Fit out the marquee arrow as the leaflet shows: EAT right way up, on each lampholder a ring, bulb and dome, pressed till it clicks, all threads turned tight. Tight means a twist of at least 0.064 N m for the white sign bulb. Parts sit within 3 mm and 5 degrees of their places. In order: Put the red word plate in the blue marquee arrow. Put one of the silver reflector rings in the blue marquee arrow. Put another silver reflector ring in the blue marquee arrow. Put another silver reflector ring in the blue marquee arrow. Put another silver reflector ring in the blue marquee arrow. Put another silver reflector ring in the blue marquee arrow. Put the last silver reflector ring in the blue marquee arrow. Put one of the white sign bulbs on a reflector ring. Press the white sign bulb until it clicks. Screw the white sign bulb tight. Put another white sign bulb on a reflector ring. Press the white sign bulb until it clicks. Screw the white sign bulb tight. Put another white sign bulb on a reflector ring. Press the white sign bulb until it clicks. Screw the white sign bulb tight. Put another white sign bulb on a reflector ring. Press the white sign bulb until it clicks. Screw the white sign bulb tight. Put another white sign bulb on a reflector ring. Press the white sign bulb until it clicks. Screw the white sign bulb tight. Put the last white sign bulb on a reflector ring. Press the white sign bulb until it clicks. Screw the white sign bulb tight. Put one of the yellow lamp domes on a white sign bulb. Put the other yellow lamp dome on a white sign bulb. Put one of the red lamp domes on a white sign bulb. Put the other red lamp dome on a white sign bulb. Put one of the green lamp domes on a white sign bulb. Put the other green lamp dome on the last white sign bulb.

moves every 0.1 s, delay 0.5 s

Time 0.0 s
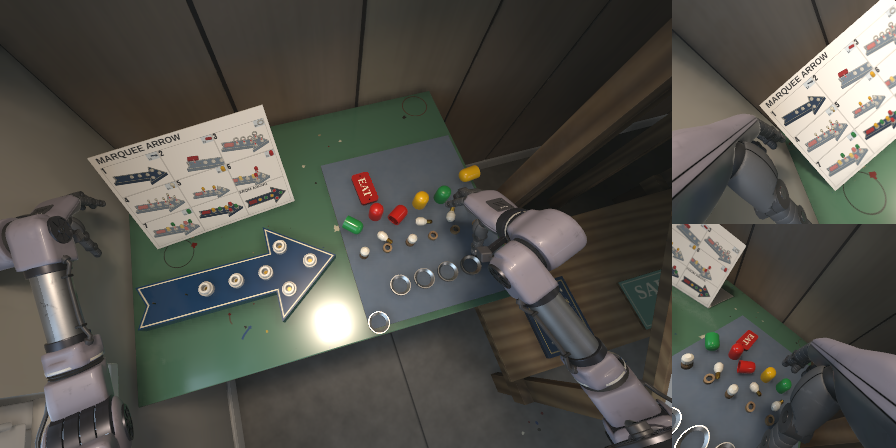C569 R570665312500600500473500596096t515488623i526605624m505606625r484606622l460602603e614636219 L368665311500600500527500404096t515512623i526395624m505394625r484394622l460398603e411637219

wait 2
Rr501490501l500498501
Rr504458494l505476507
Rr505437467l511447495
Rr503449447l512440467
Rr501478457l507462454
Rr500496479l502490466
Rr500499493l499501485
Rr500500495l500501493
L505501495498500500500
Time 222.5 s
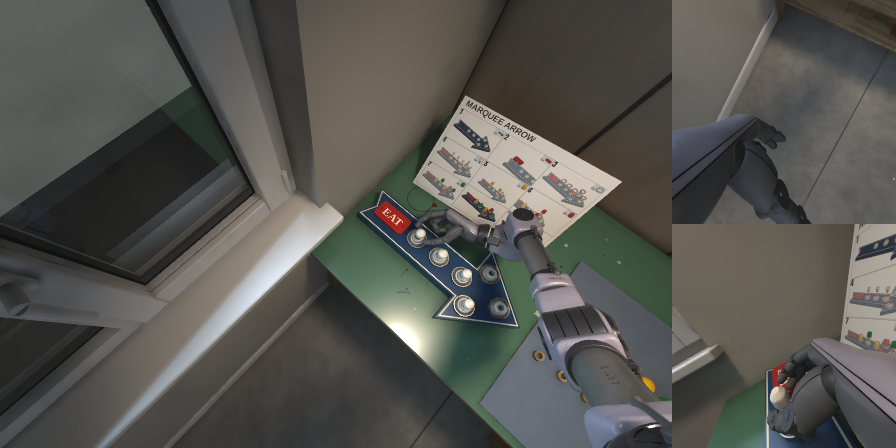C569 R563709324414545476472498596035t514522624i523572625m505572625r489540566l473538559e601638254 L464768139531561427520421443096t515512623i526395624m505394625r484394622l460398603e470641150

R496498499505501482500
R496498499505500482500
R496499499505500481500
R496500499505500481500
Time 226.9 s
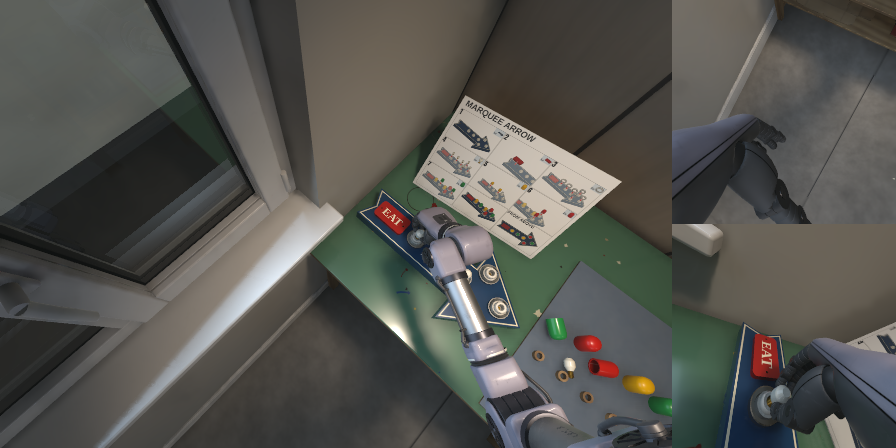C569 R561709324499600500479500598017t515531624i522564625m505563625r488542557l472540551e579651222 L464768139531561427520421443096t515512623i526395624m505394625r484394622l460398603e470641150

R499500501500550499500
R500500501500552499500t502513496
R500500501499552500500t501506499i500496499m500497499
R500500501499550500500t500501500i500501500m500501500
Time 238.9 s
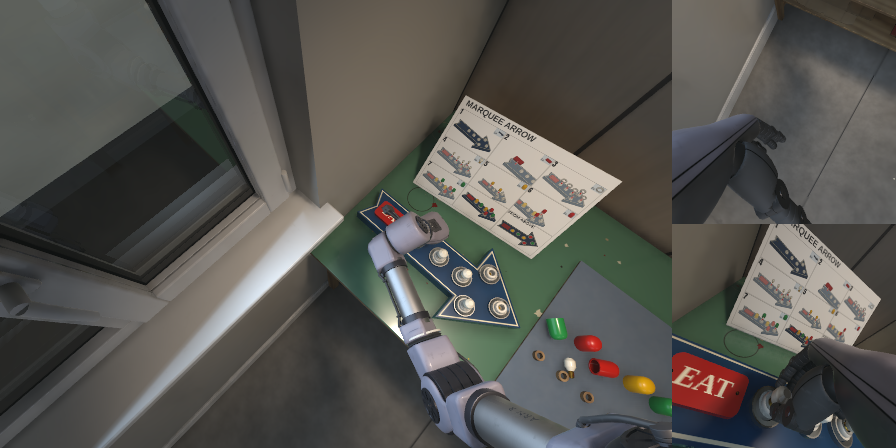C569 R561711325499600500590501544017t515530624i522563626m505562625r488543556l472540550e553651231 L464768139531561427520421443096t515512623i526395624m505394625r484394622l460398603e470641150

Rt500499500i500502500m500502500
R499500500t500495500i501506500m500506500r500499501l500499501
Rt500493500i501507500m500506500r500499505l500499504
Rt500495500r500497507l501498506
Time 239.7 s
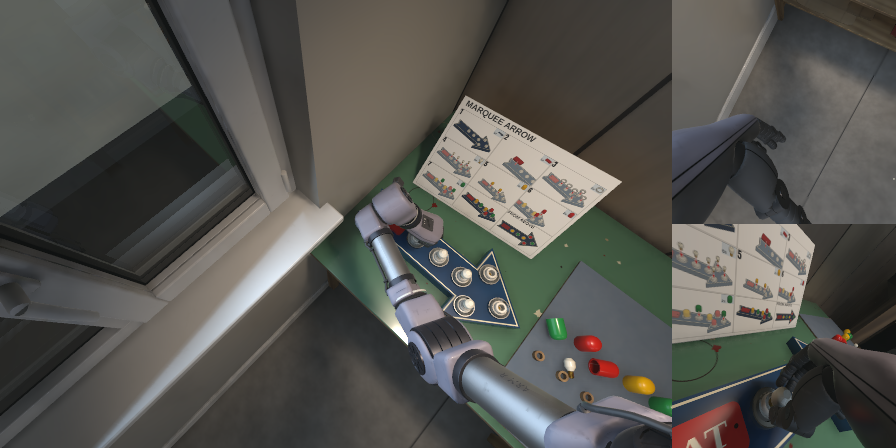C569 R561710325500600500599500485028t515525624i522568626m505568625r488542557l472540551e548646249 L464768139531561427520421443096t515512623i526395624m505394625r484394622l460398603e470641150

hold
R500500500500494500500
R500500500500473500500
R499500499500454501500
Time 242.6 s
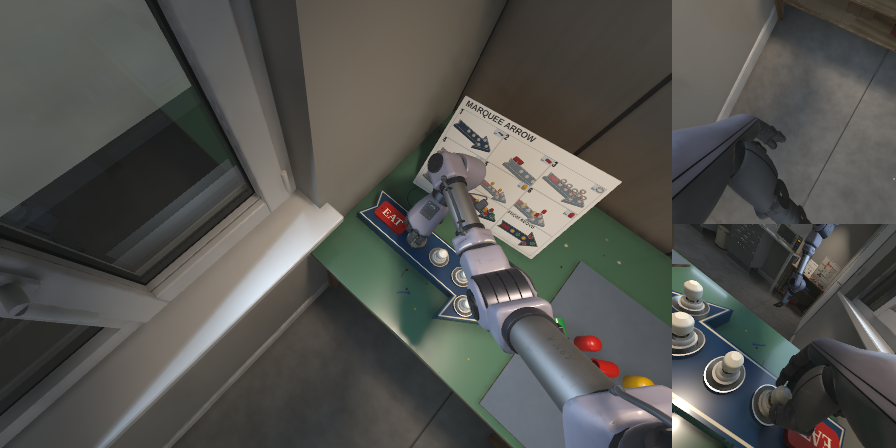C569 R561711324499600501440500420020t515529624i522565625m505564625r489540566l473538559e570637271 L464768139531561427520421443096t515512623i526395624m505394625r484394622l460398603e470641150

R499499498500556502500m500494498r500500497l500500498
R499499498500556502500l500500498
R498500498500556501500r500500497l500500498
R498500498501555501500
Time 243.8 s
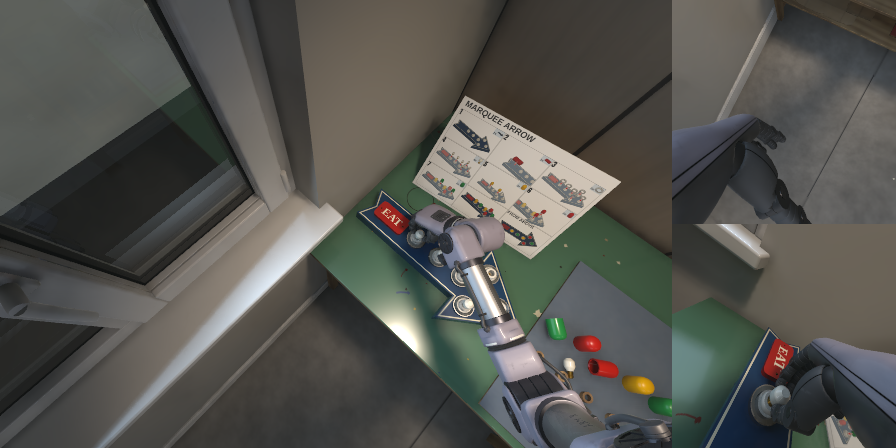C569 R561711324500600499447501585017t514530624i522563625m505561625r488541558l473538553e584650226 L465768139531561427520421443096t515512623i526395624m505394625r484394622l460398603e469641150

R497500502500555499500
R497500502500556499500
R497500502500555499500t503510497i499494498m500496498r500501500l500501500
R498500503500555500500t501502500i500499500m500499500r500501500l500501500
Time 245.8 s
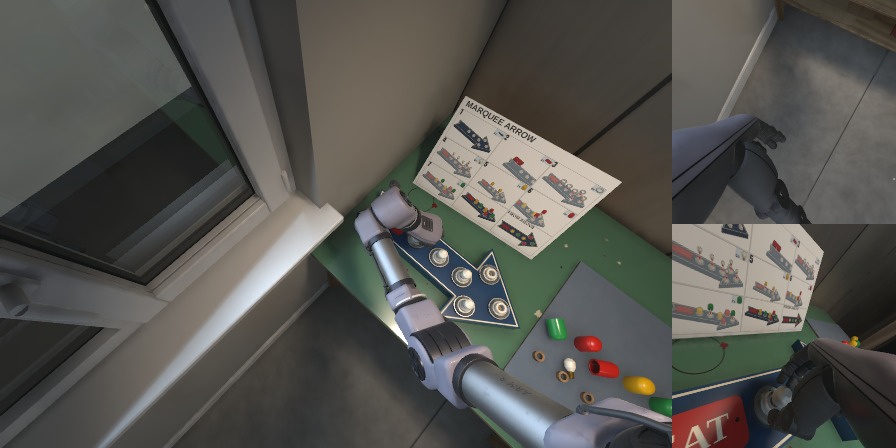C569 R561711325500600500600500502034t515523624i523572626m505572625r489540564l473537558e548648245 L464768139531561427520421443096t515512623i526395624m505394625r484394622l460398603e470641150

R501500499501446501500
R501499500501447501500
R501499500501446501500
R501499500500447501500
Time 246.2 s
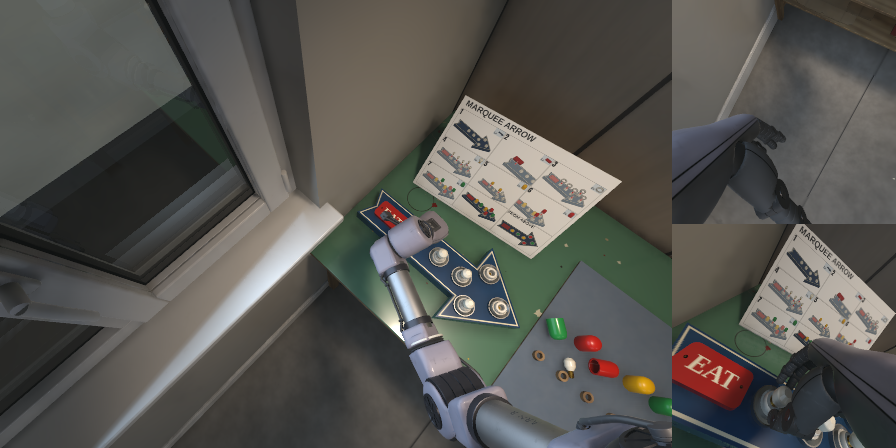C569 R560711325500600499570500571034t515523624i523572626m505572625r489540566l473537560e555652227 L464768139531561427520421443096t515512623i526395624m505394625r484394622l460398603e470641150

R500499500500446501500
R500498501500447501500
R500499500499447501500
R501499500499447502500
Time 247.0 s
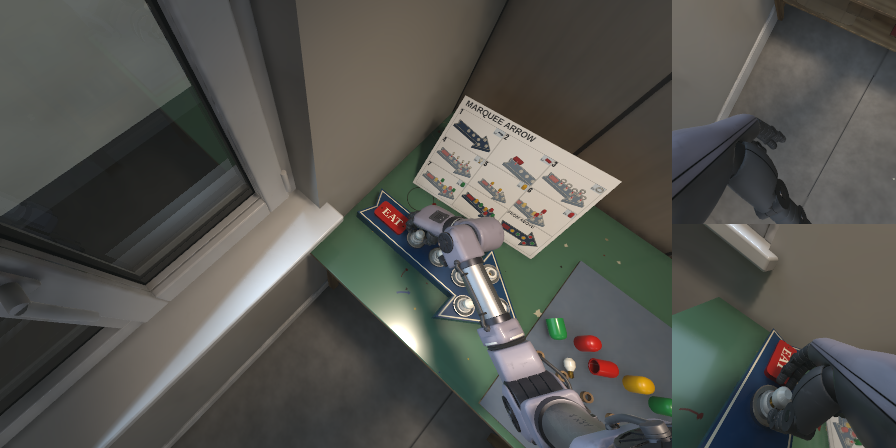C569 R561711324502600500427501568034t515523624i523572626m505572625r489540566l473537560e588649230 L464768139531561427520421443096t515512623i526395624m505394625r484394622l460398603e470641150

R499499501499446500500t500509500m500492500
R499498501499447499500t500504500i500496500m500496500
R499498500498458499500t500504500i500497500m500495500
R499499500498498499500t501500500i500501500m500499500
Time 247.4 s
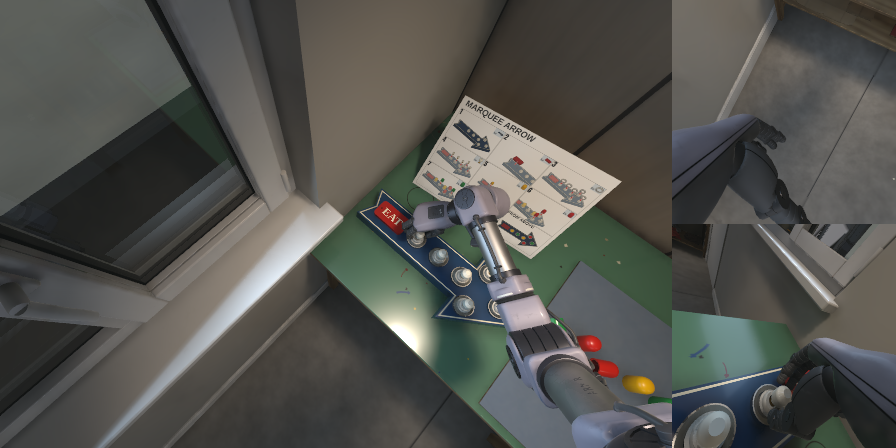C569 R561711324501600501400501496034t515523624i523572626m505572625r489540566l473537560e588644250 L464768139531561427520421443096t515512623i526395624m505394625r484394622l460398603e470641150

R500500499499534499500t501511497i500496499m500495498r500500499l500501499
R502500498500549500500t502521493i499491497m500492496r500500497l500500497
R500500498500552501500t503526490i499487496m500489495
R499500498500553501500t504524491r500500497l500500497
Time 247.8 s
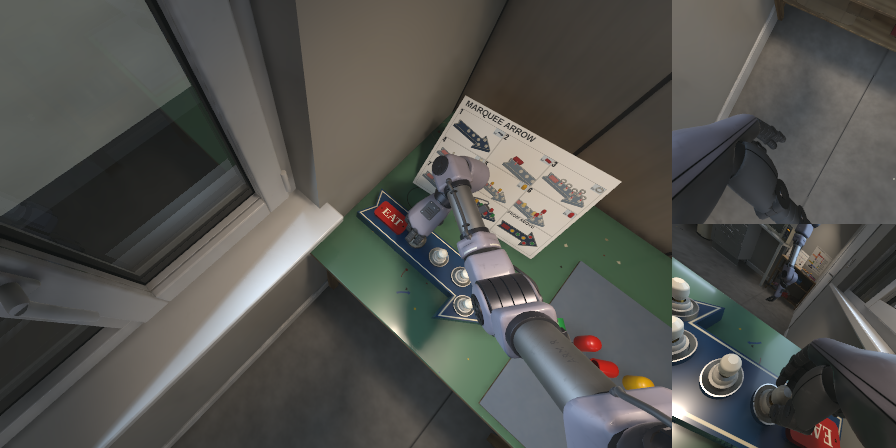C569 R561711324499600501432501426021t515529624i522566625m505565625r489540566l473537560e572638269 L464768139531561427520421443096t515512623i526395624m505394625r484394622l460398603e470641150

R498499498500553501500t504524491i499487496m500489495r500500497l500500498
R498499499500552501500m500489496l500500498
R497500499500552501500r500500497l500500498
R497500499501553501500t505524491i499489497l500501498
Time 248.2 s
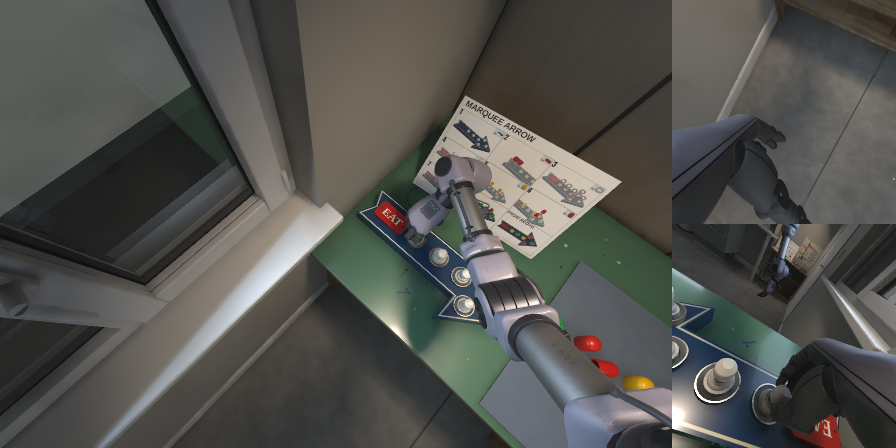C569 R561711325501600500414501448018t514531624i522565625m505563624r489540565l473538558e578640264 L464768139531561427520421443096t515512623i526395624m505394625r484394622l460398603e470641150

R497500499501553501500m500490496r500501497l500501498
R497500500501553501500t505523492i499490497m500491496l500501498
R497500500501553500500t505521492r500501498l500501498
R497500500501553500500t505521493i499490497m500492496r500501498
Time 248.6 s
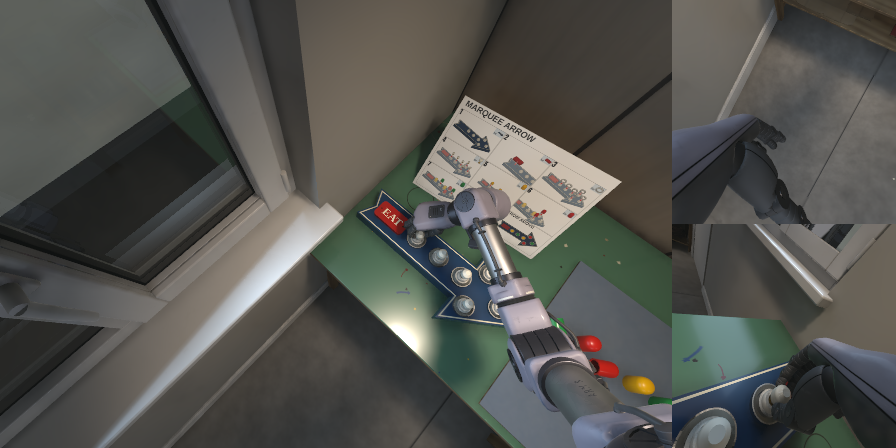C569 R561711324501600499403501523016t513531624i522564625m505562624r489540561l473537555e591646244 L464768139531561427520421443096t515512623i526395624m505394625r484394622l460398603e470641150

R497500501501553500500t505520493i499491497l500501499
R497499501501552499500m500492497r500501499l500501499
R497499501501553499500
R497499502501553499500i499490497
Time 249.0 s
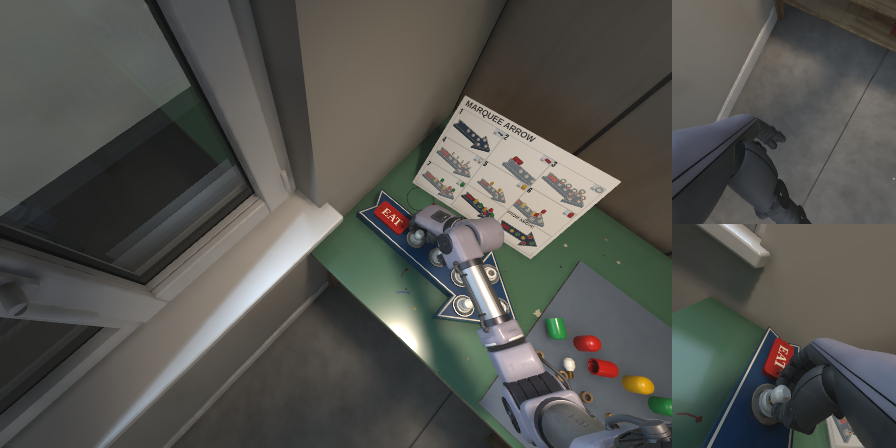C569 R561711324500600499447501585016t514531624i522564625m505562624r488541558l473538553e585650226 L464768139531561427520421443096t515512623i526395624m505394625r484394622l460398603e469641150

R498499502500554500500m500491496
R498499502500553500500
R499499502500553499500t510519494
R498499503500553499500
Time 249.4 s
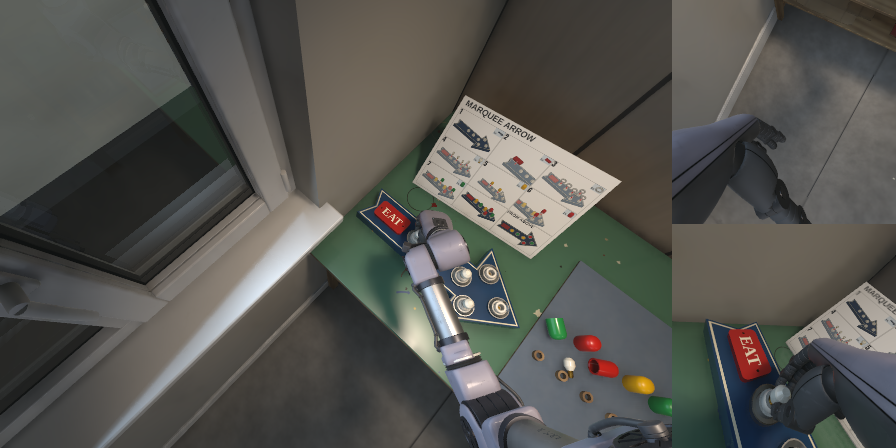C569 R561711324500600499521501598017t514531624i522564625m505562624r488542556l472540551e567652220 L464768139531561427520421443096t515512623i526395624m505394625r484394622l460398603e469641150

R497498505500548499500t508512497i499493498m500497499
R498497506500534499500t502502500i500498500m500502501
R499497506500519500500t501497501i500500499m500504502
R499498506500509500500i500501500m500503501
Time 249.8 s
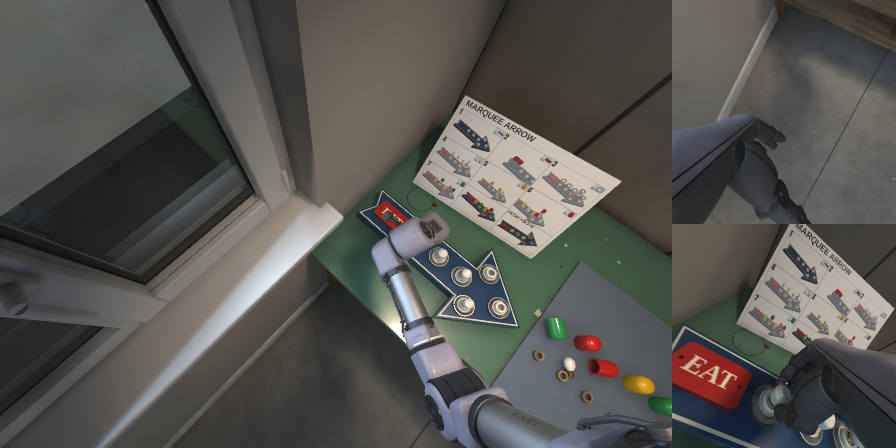C569 R561711324499600500584501555015t509532623i522564625m505561624r488543556l472540551e553651230 L464768139531561427520421443096t515512623i526395624m505394625r484394622l460398603e470641150

Rt502498500m500502500
Rt501499500i500501500m500501500
Rt501496500i500503500m500504500
Rt503491500i501507500m500508500r500499504l500499503
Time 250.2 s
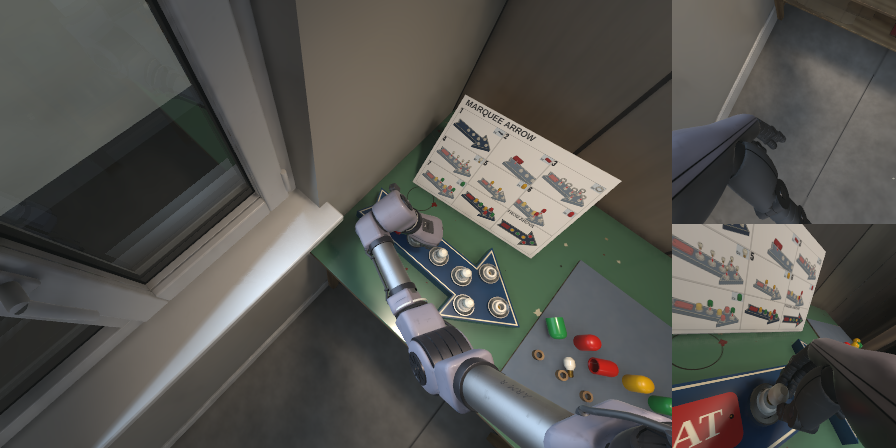C569 R561712323500600500600500493012t507534623i522565625m505559623r488543556l472540551e548647246 L464768139531561427520421443096t515512623i526395624m505394625r484394622l460398603e470641150

R500499501t505492500i500505500m500509500r500499505l501498505
Ri500502500r500499506l501498507
R500500499500494500500t503499501m500501501r500499505l500499505
R499500500500473500500r500499505l500500503
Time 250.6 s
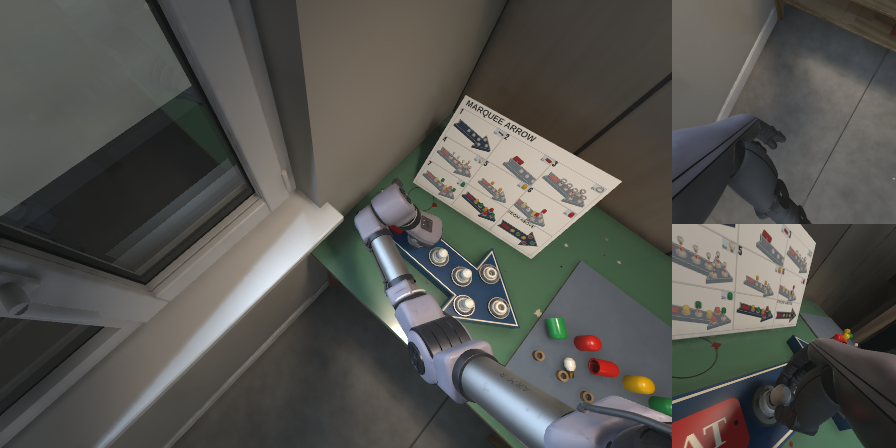C569 R561711324500600500599500485019t509530623i522567625m505563624r488543556l472540551e547646249 L464768139531561427520421443096t515512623i526395624m505394625r484394622l460398603e470641150

R499499499500454500500r500499504l500500502
R500499498500446500500
R501496498501451500500t501499500i500501500m500501500
R503489498501471500500
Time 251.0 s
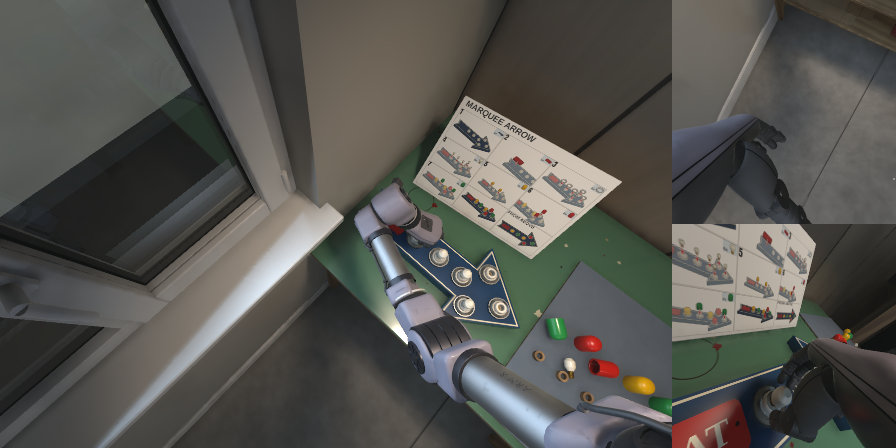C569 R561711325500600500599500485035t513522624i523572625m505572625r488542560l473538556e547646250 L464768139531561427520421443096t515512623i526395624m505394625r484394622l460398603e470641150

R508484494500493501500
R518484487498503502500
R529487478497506501500
R538492470496508501500
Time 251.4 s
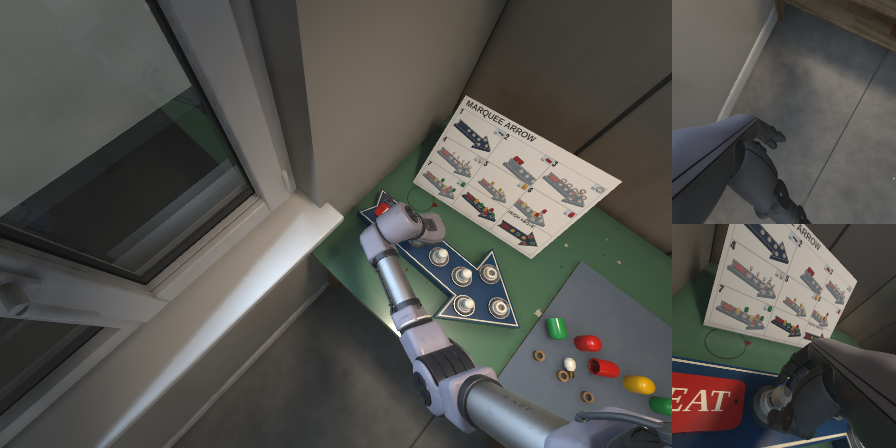C569 R561711324500600499592500540034t514522624i523572625m505571626r489540566l473538559e551650235 L464768139531561427520421443096t515512623i526395624m505394625r484394622l460398603e470641150

R541496468495509502500
R542498467495510501500
R542499466495510501500
R542501465495510501500
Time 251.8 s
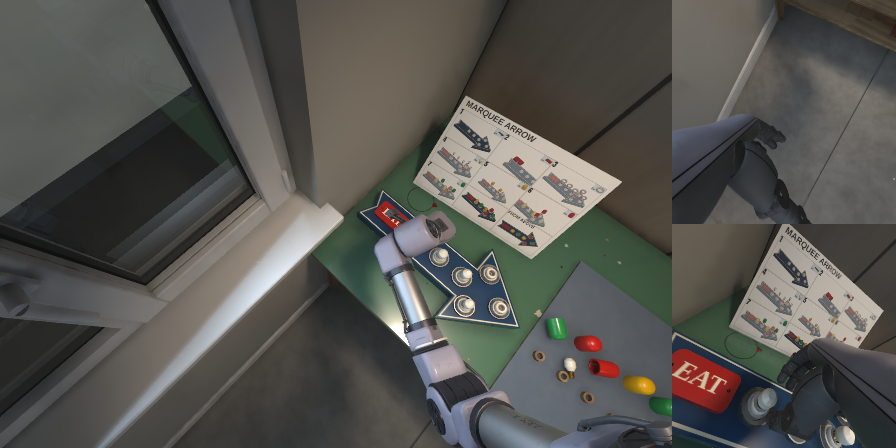C569 R564705322499600499580502560036t515521624i523572625m505572626r489540566l473538559e556652226 L464768139531561427520421443096t515512623i526395624m505394625r484394622l460398603e470641150

R542502465495509500500
R541503466495509500500
R541503466495509500500
R542503465495510499500
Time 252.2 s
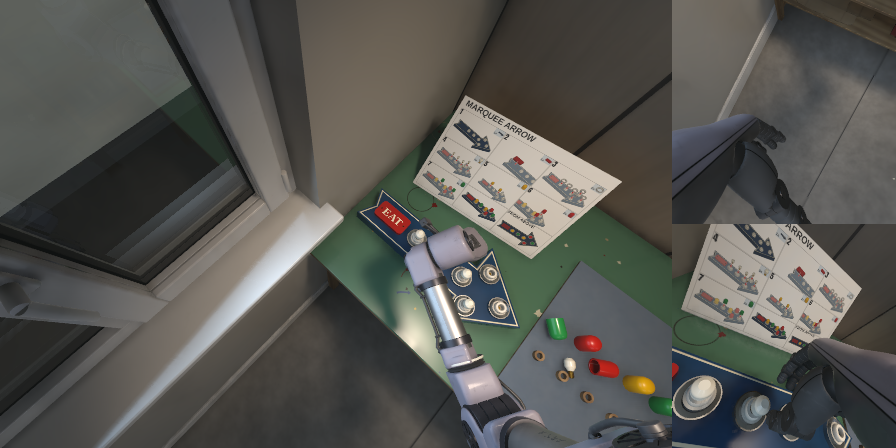C569 R582703308497600493587506549036t515521624i523573625m505572626r489540566l473538559e571652218 L464768139531561427520421443096t515512623i526395624m505394625r484394622l460398603e470641150

R541504465495510499500
R540505465495510499500
R540505465495509498500
R540505465494509498500
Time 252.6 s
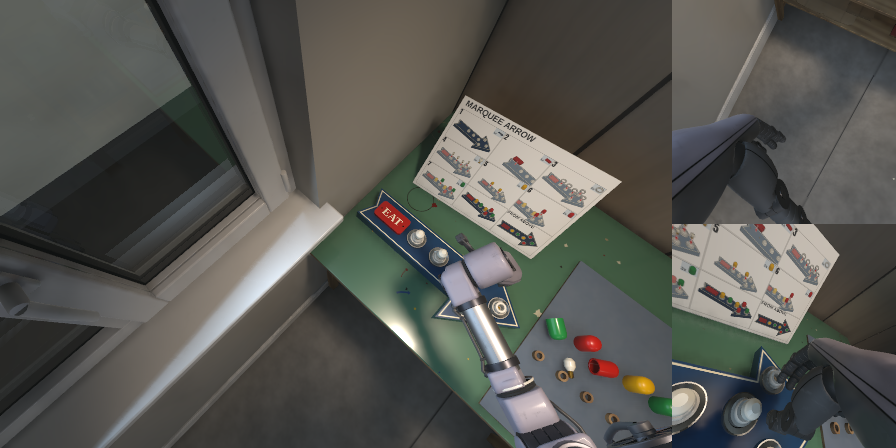C569 R599704293494599487593510535036t515521624i523573625m505572626r489540566l473538559e591647209 L464768139531561427520421443096t515512623i526395624m505394625r484394622l460398603e470641150

R539506465494510498500
R539507466494510497500
R539509465494510497500
R539511465494510496500
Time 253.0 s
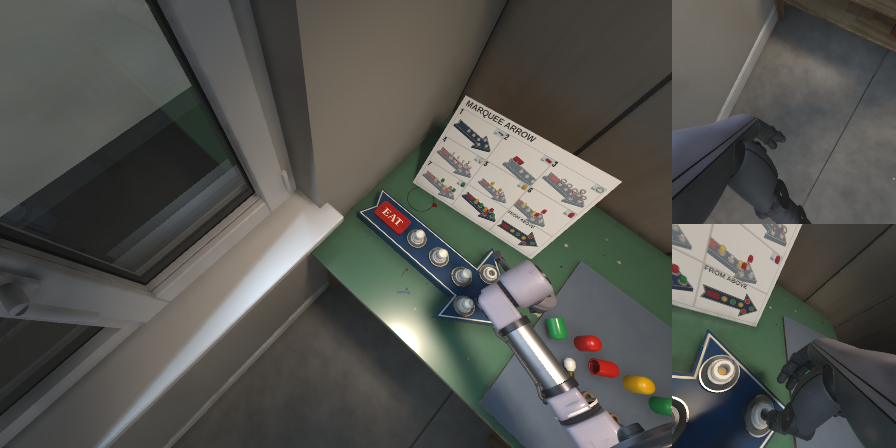C569 R617705278493598481597511520036t515521624i523573625m505572626r489540566l473538559e612636203 L464768139531561427520421443096t515512623i526395624m505394625r484394622l460398603e470641150

R538513466494510496500
R533513469495509496500
R527512475495507496500
R516510484497505497500
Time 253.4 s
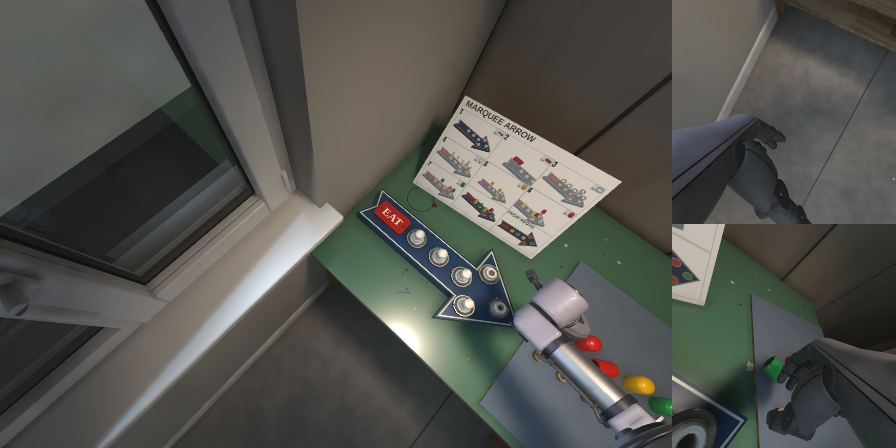C569 R634708262493596474599509505036t515521624i523573625m505572626r489540566l473538559e627623201 L464768139531561427520421443096t515512623i526395624m505394625r484394622l460398603e470641150

R507508492
R503505498
hold
R500501501
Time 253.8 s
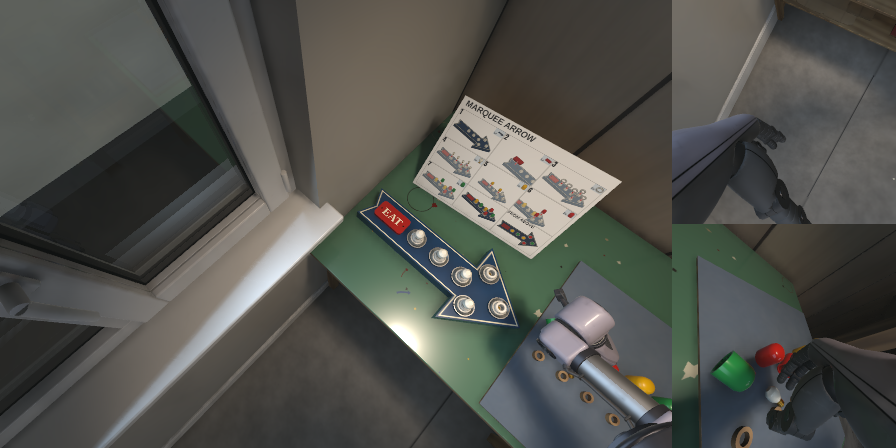C569 R650713248494594467599503490036t515521624i523573625m505572626r489540566l473538559e632616200 L464768139531561427520421443096t515512623i526395624m505394625r484394622l460398603e470641150

hold
hold
hold
hold
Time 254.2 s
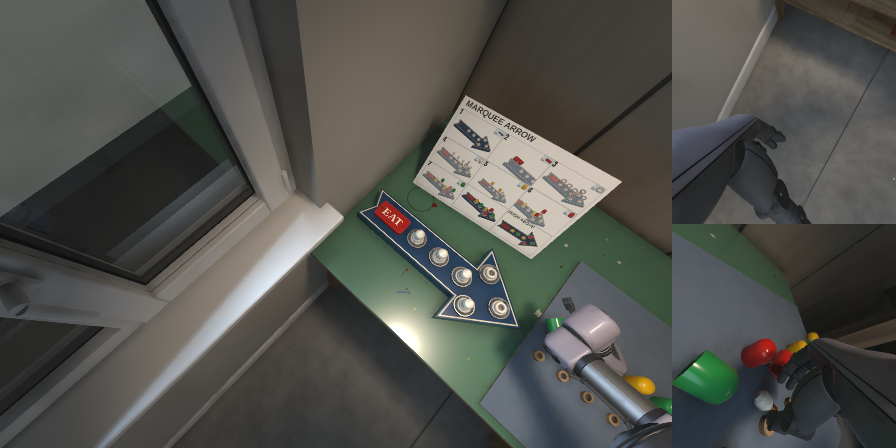C569 R655717243495593465599500486036t515521624i523573625m505572626r489540566l473538559e630618200 L464768139531561427520421443096t515512623i526395624m505394625r484394622l460398603e470641150

hold
hold
R501500500
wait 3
R500505499
R500512498500499500500
R500518497501498500500
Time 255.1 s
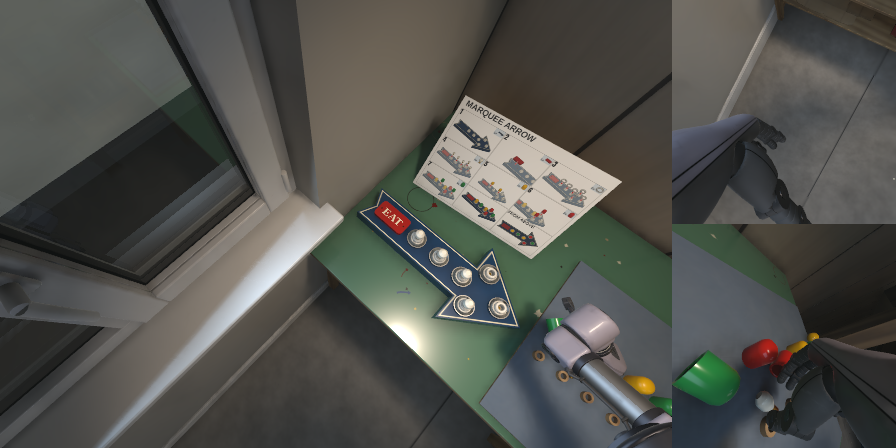C569 R656717243495594465599500486036t515521624i523573625m505572626r489540566l473538559e630619200 L464768139531561427520421443096t515512623i526395624m505394625r484394622l460398603e470641150

R500519497501498499500t500502500i500499500m500498500
R500515497501498499500t500506500i500495500m500494500
R499509499t500509500i499492500m500491500
R500504499i499490500m500494500
Ri500495500m500494500
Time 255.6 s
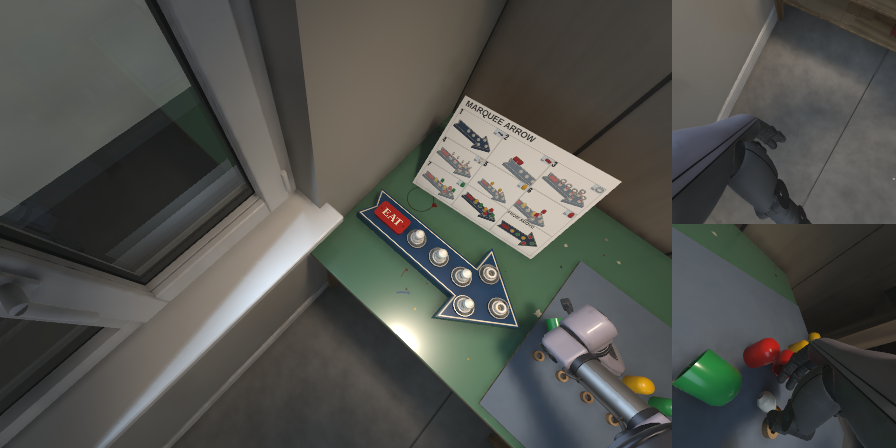C569 R656719243495593465599500486036t515521624i523573625m505572626r489540566l473538559e628621200 L464768139531561427520421443096t515512623i526395624m505394625r484394622l460398603e470641150

R500500500t500501500i500500499m500499500
Rt501508498i500498499m500496499r500500499l500500499
Rt501516495i500494498m500494497r500500497l500500497
Rt501513496
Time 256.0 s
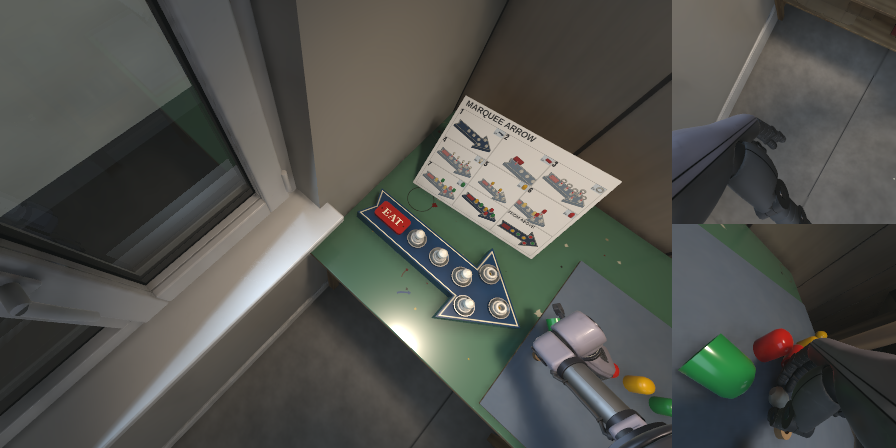C569 R656726242496594466599500489026t515526625i522568625m505567626r489540566l473538559e623626199 L464768139531561427520421443096t515512623i526395624m505394625r484394622l460398603e470641150

R500499501t501513496i499493498m500493497r500500497
R498491501501500501500r500500497l500500498
R496483502502499502500l500500498
R489480506505497505500r500500497l500500498
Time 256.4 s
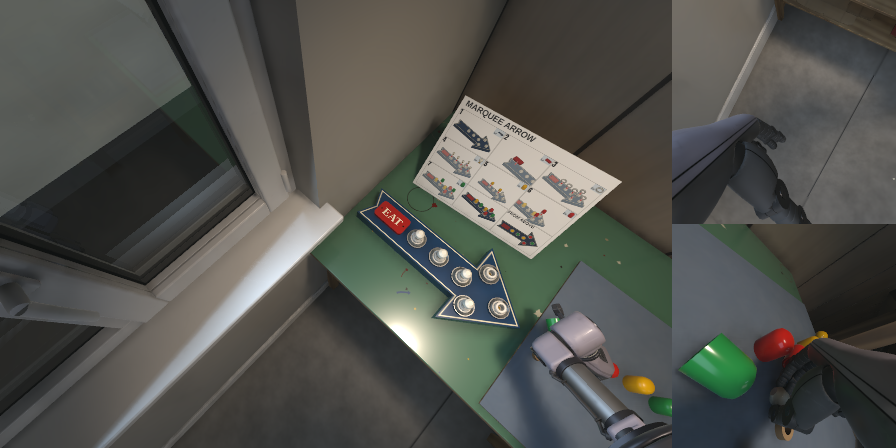C569 R656726242497594466599500489021t515528625i522565625m505564626r489540566l473538559e623626199 L464768139531561427520421443096t515512623i526395624m505394625r484394622l460398603e470641150

R479481511508496508500t501514496i499492498m500492497l500501498
R472485513509495512500t501515496r500501497l500501498
R469488515510494514500t502517495i499491498m500491497l500501498
R470490516510493515500t502518494m500491496r500501498l500501498
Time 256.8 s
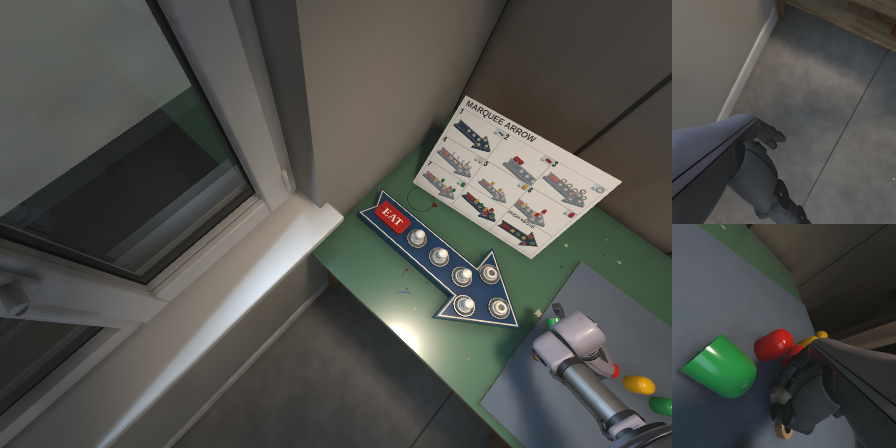C569 R655725242496594467599500489019t515530624i522565625m505563625r489540562l473538556e624625199 L464768139531561427520421443096t515512623i526395624m505394625r484394622l460398603e470641150

R470490516509492516500r500501498
R470491515507492517500i499491497l500501499
R472491515506492517500
R472492516506491517500
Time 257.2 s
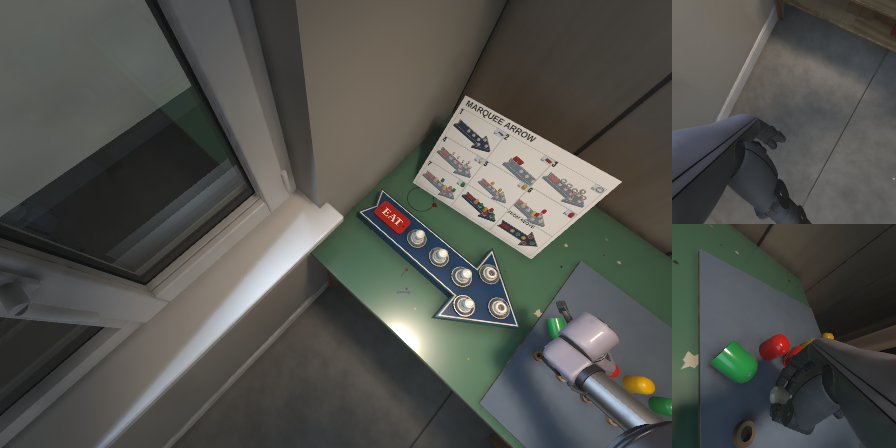C569 R647717246487596476599512495019t515530624i522564625m505563625r488541559l473538553e632614196 L464768139531561427520421443096t515512623i526395624m505394625r484394622l460398603e470641150

R474492515505490517500
R474492515503490517500
R476492515502490517500
R476493516501489517500
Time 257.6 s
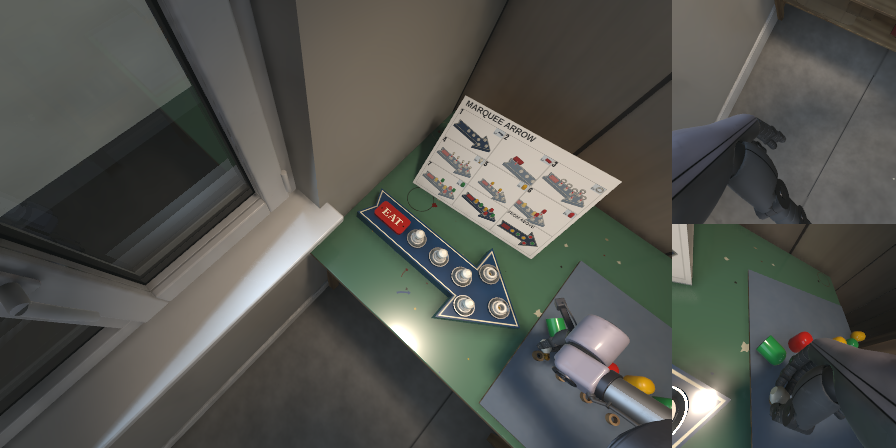C569 R633713253468594485594533509018t515530624i522564625m505563625r488542556l472539551e640603199 L464768139531561427520421443096t515512623i526395624m505394625r484394622l460398603e470641150

R476493516500488516500
R476494516500488516500
R477494514499488515500
R478494514498488515500
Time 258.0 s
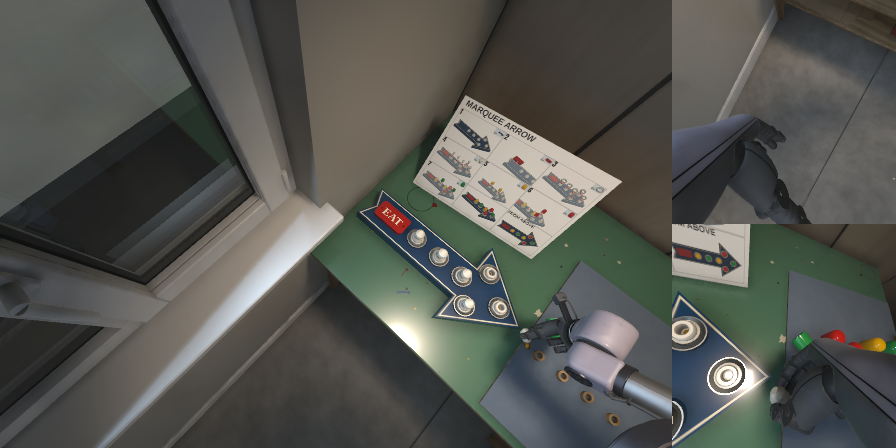C569 R621709259448584485581554524018t515530624i522564625m505563625r488542556l472540551e645594207 L464768139531561427520421443096t515512623i526395624m505394625r484394622l460398603e470641150

R478494514497488514500
R482495512498490512500
R486497508498493509500
R493498504499496504500
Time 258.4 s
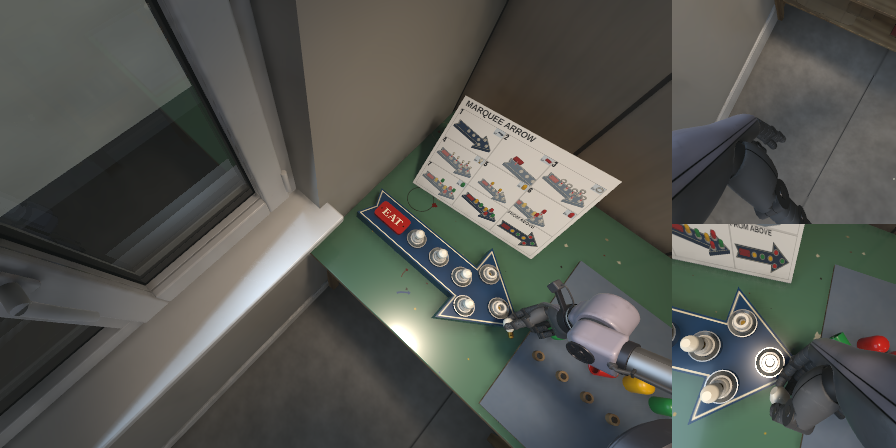C569 R610705265433570476560571536018t515530624i522564625m505563625r488542556l472540551e647592216 L464768139531561427520421443096t515512623i526395624m505394625r484394622l460398603e470641150

hold
hold
hold
B499500499
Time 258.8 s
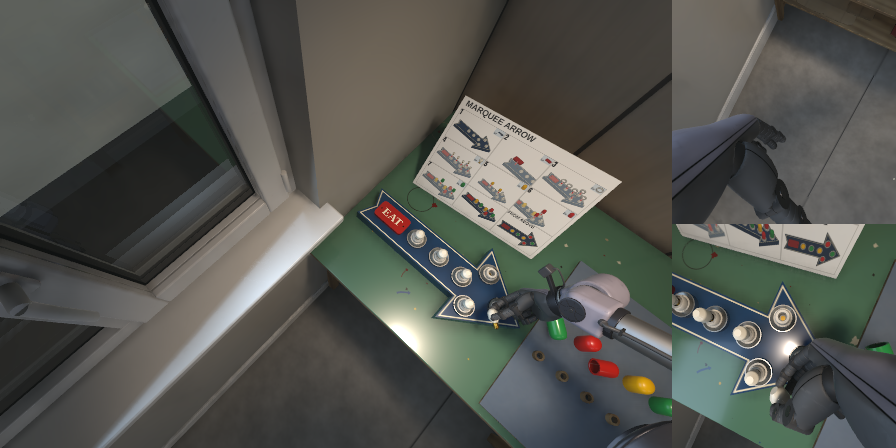C569 R600702270425554462538582542018t515530624i522564625m505563625r488542556l472540551e645599219 L464768139531561427520421443096t515512623i526395624m505394625r484394622l460398603e470641150

B493495491
B481486477
B468478462
B459472453
B457470450
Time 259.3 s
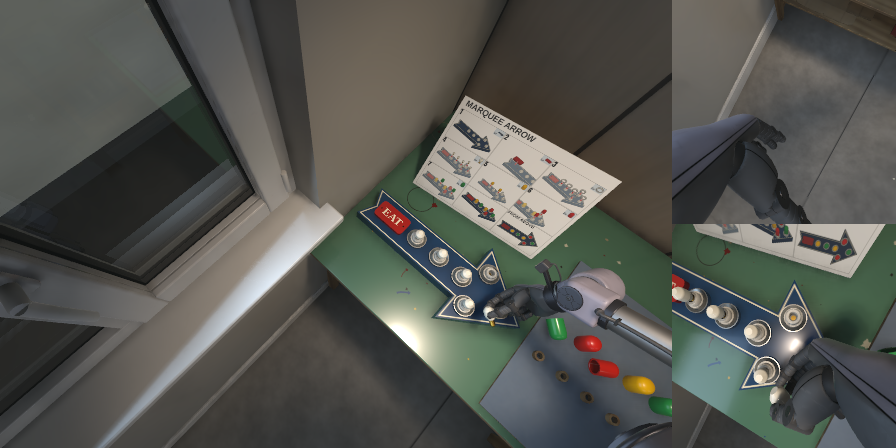C569 R598702271425551458534584543018t515530624i522564625m505563625r488542556l472540551e644601220 L464768139531561427520421443096t515512623i526395624m505394625r484394622l460398603e470641150

B461473454
B471480465
B484489481
hold
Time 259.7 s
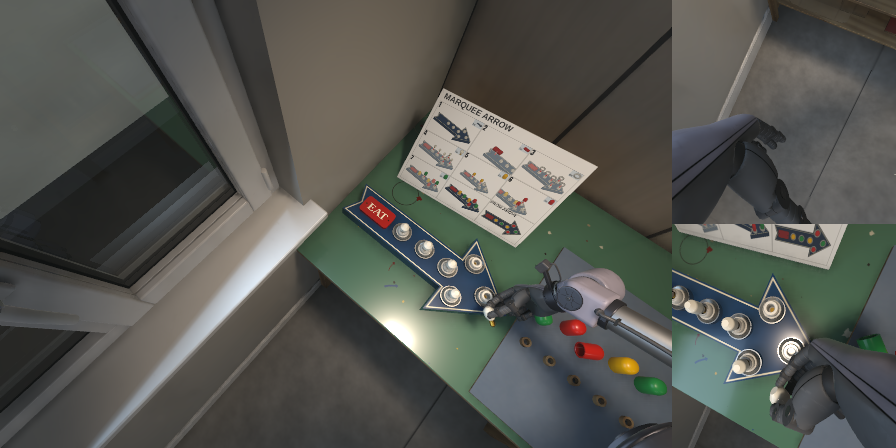C569 R599701271424551460535584542018t515530624i522564625m505563625r488542556l472540551e643601218 L462768141529561426519421442096t515512623i526395624m505394625r484394622l460398603e468641152

hold
hold
hold
hold
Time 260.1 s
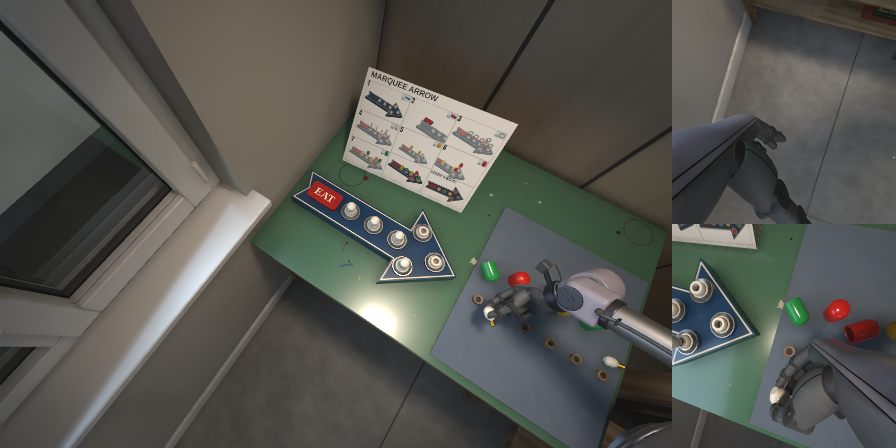C570 R598703264425551459534584542018t515530624i522564625m505563625r488542556l472540551e642603213 L463770133531561427520421443096t515512623i526395624m505394625r484394622l460398603e467643144

hold
hold
R500500501
R496500506504499500500
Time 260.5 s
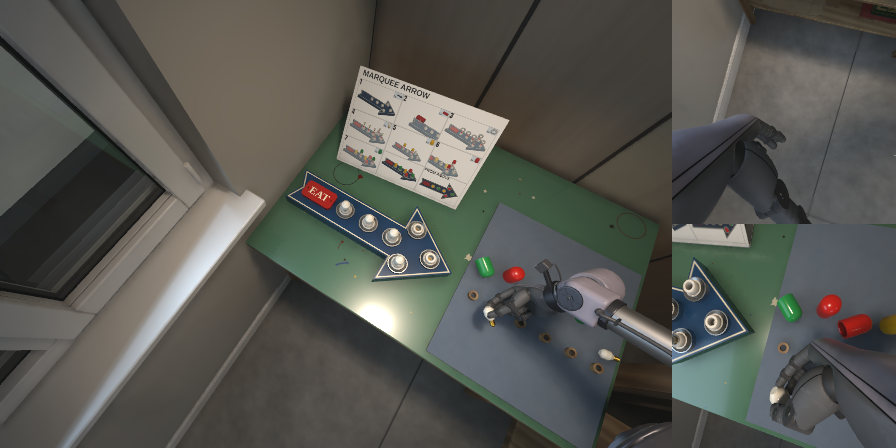C569 R591704272424551459534584543018t515530624i522564625m505563625r488542556l472540551e637604220 L456770141530561427520421442096t515512623i526395624m505394625r484394622l460398603e462644152

R492500513508497501500
R487499521513495502500
R484499527517495502500
R483500529518495502500
R482500529519495503500
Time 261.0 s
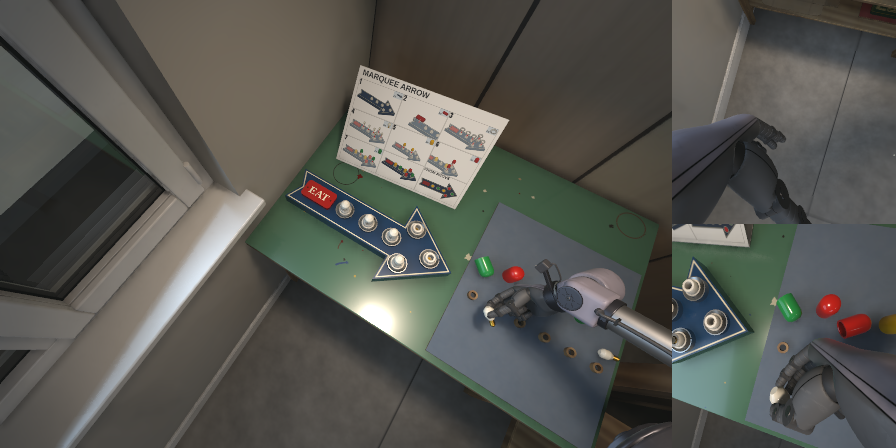C569 R591704272425551459534584543018t515530624i522564625m505563625r488542556l472540551e636604220 L457770141530561427520421442096t515512623i526395624m505394625r484394622l460398603e462643152

R482500530519495504500
R483500530518496505500
R482501531518497506500
R482501530518497506500
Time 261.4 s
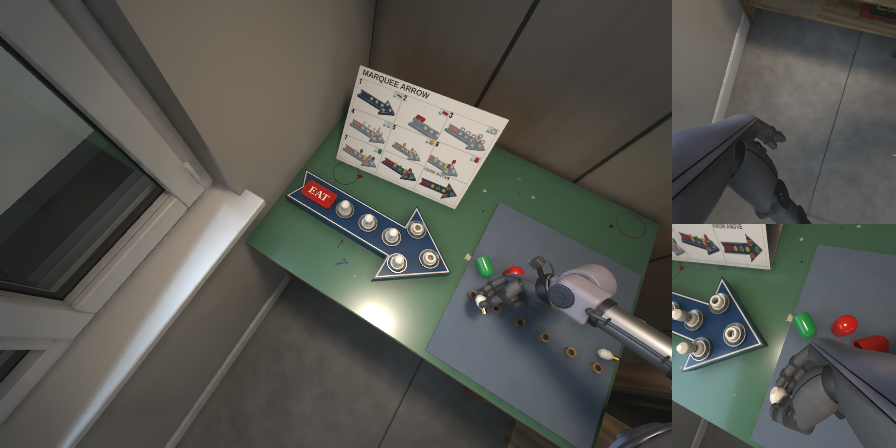C569 R586704281426557464529576559018t515530624i522564625m505563625r488542556l472540551e634609218 L457770141530561427520421442096t515512623i526395624m505394625r484394622l460398603e462643152

R482501531519497507500
R482501532518498508500
R482501533517498509500
R482502532517499509500t503518495m500491497r500501500
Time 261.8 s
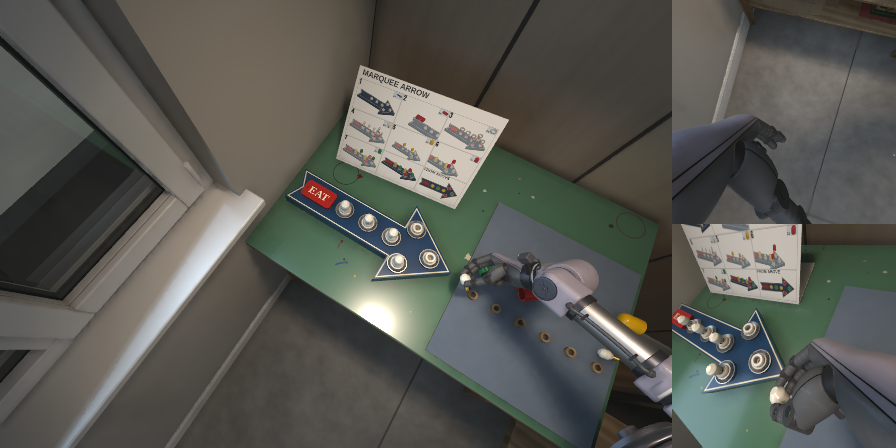C569 R579704294425561475520558579018t515530624i522564625m505563625r488542556l472540551e627620216 L457770141530561427520421442096t515512623i526395624m505394625r484394622l460398603e462643152

R482502533516499510500
R482502532515499510500
R483502532515500510500
R484503529513500510500
